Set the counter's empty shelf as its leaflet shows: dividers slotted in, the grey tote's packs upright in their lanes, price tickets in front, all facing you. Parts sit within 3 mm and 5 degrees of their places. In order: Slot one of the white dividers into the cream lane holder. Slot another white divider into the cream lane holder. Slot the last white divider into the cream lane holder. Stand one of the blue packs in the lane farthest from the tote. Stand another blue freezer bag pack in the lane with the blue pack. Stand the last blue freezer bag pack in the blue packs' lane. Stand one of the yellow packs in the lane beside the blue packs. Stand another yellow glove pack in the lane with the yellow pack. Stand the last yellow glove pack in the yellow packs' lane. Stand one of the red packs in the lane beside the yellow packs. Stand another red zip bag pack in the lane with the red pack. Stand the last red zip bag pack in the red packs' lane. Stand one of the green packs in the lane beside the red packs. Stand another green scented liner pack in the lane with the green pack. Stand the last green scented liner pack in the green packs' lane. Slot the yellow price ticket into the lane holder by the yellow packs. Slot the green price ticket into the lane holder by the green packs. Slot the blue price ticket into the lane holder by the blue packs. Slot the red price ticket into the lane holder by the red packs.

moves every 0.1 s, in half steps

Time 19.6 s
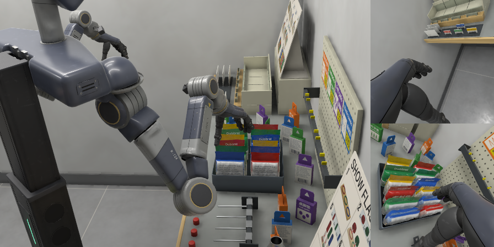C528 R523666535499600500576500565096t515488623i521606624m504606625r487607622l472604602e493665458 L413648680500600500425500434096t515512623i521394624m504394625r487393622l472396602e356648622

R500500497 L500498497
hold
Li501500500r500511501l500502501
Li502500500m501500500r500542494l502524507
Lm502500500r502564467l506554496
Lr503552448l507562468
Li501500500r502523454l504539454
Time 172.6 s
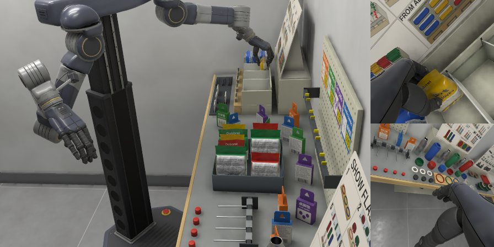C528 R415647498500600500576500435096t515488623i521606624m504606625r487607622l472604602e376657555 L584688739507600499406507532025t515473625i521433625m504433626r488433621l473431609e549613682

L496498500
Lt500503500i500497500m500497500r500497500l500496500
Li500496500
hold
hold
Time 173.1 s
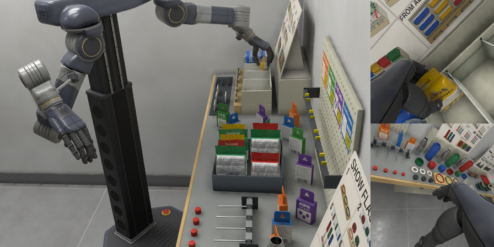C528 R415647498500600500576500435096t515488623i521606624m504606625r487607622l472604602e376657555 L584688739507600499406507532031t514476625i521430625m504430626r488429621l473427609e549613682

L496496500
L498476500m500499500
L498454500500500502500
L500440500500500504500e511466489
L500434500501498506500e511462491
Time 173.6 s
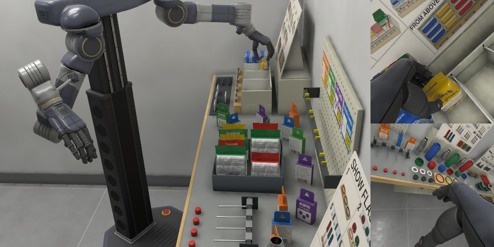C528 R415647498500600500576500435096t515488623i521606624m504606625r487607622l472604602e376657554 L584681739506600500406506532032t514477625i521429625m504429626r488429621l473427609e551608680

L502434498501500508500e509466491
L504442500501500508500e507468489
L502466500501500506500e504486498
Le502494496
hold
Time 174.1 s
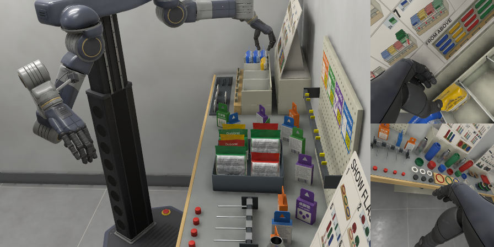C528 R415647498500600500576500435096t515488623i521606624m504606625r487607622l472604602e376657554 L585668739500600500405500532032t514477625i521429625m504429626r488429621l473427609e552602678

hold
hold
hold
L496500496
L493500473500506500500
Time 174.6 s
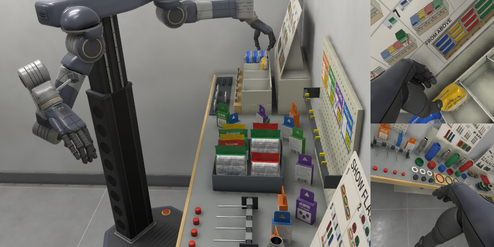C528 R415647498500600500576500435096t515488623i521606624m504606625r487607622l472604602e375657554 L585668739500600500405500532032t514477625i521429625m504429626r488429621l473427609e552602678

L489500443500514500500i500501500m500501500
L484500415500522500500
L480500399500526500500t501499500i500499500r500501500l500501500e511502425
L478500394498526500500i500501500m500501500e506500417
L478500392498528500500t500498500i501500500e502502417
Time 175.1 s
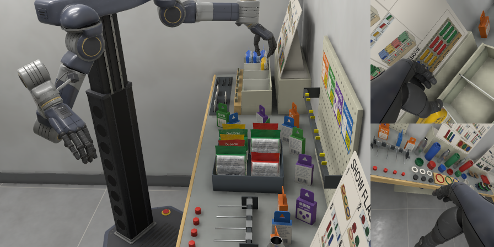C528 R415647498500600500576500435096t515488623i521606624m504606625r487607622l472604602e376657555 L581668716500600501414500550031t515476625i521429625m504430626r488430621l473428609e555602659

L478502394498528500500t500499500i500502500l500501500e498500412
L480500393500526500500t500499500i500499500r500501500l500501500e492498414
L480500393500526502500i500502500m500501500e486498411
L478502394498528502500t500499500i500499500r500501500l500501500e480500416
L478502394498528500500i500502500m500501500e472504414
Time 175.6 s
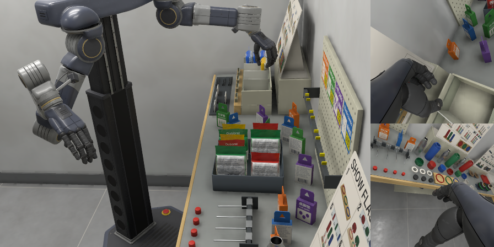C528 R415647498500600500576500435096t515488623i521606624m504606625r487607622l472604602e376657554 L576669688500600501428499569029t515475625i521431625m504431626r488431621l473429609e552603635

L480502395498526500500i499500500r500501500l500501500e466502413
L478502396498526502500i500502500m500501500e460496413
L476500396500528502500t500499500i500499500l500501500e454492418
L474500396500528500500i500502500e446494419
L470502396500526500500e438496421
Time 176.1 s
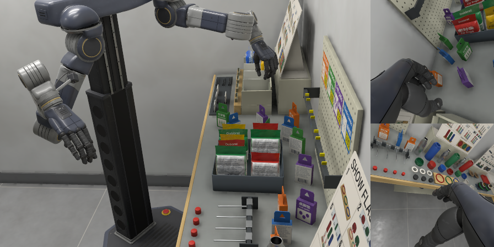C528 R415647498500600500576500435096t515488623i521606624m504606625r487607622l472604602e376657554 L570670658500600501448499586027t515474625i521431625m504432626r488432621l473430609e540602611

L468502399500526502500e433490424
L468502399500526502500m500501500r500501500l500501500e427490431
L466502399500526500500e422490437
L464504399500526500500e418488443
L463504401500526502500e417490452
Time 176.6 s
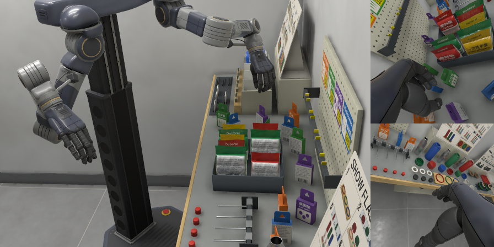C528 R415647498500600500576500435096t515488623i521606624m504606625r487607622l472604602e376657555 L560671626500600502474498597025t515474625i521433625m504433625r488433621l473431609e518599592

L463502401500526502500e416486458
L463502401500526500500e416484466
L461502401500526500500e415490472
L461502401502526500500e418490480
L463502401502526500500e424490485
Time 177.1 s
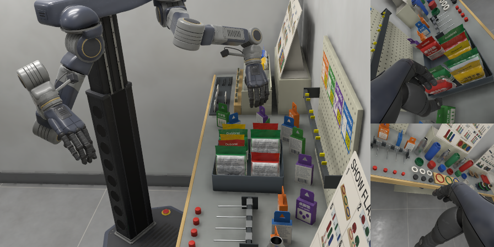C528 R414647498500600500576500435096t515488623i521606624m504606625r487607622l472604602e376657554 L549671598500600504500496600025t515474625i521433625m504433625r488433621l473431609e494596583

L463502401500526500500e433492490
L463502407500524500500e443494495
L469502425500520500500e458496498
L477502444500516500500e470498499
L489500471
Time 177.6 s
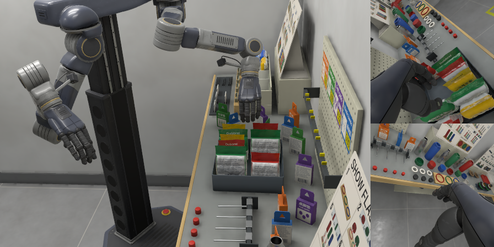C528 R414647497500600500576500435096t515488623i521606624m504606625r487607622l472604602e376657555 L540672574501600506521494598025t515474625i521433625m504433625r488433621l473431609e480595581

hold
hold
hold
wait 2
L500500504
L503500506
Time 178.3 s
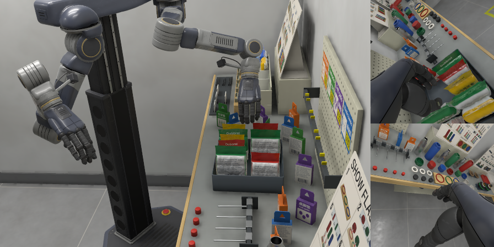C528 R414647498500600500576500435096t515488623i521606624m504606625r487607622l472604602e376657555 L540672573501600505521495598025t515474625i521433625m504433625r488433621l473431609e480595581

hold
hold
hold
Le494522501
Le480556502
